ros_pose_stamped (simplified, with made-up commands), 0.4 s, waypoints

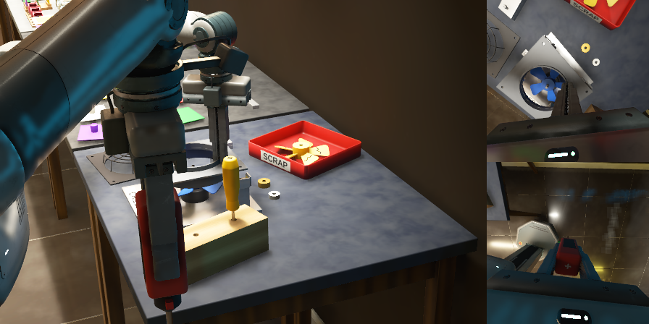R 367 -332 357, 0 0 -100, 17 -99 0, 42. L 441 450 110, 0 0 -100, 96 -28 0, 3. Base. Camera 422 -1021 777, 4 91 -42, 100 -6 -3
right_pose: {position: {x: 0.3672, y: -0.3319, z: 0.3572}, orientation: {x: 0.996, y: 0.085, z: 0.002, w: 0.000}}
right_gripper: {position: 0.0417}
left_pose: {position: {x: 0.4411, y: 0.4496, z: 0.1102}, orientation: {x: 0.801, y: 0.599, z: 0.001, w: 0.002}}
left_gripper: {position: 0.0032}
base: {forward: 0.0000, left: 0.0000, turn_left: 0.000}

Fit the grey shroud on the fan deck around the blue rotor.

right_pose: {position: {x: 0.3672, y: -0.3318, z: 0.3583}, orientation: {x: 0.996, y: 0.085, z: 0.002, w: 0.000}}
right_gripper: {position: 0.0314}
left_pose: {position: {x: 0.4415, y: 0.4494, z: 0.1037}, orientation: {x: 0.801, y: 0.599, z: 0.000, w: 0.001}}
left_gripper: {position: 0.0003}
